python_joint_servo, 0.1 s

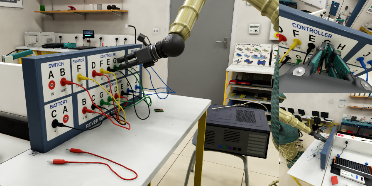R joints 131 22 41 128 29 70 131, 760 -48 1080, 94 0 -35, 0 -100 0, 7. Torso joints 635. Camera 224 888 1233, 42 -87 -25, -90 -44 1
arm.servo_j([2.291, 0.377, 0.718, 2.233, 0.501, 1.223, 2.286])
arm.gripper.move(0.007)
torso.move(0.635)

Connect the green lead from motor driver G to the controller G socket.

arm.servo_j([2.280, 0.374, 0.715, 2.236, 0.465, 1.253, 2.303])
arm.gripper.move(0.024)
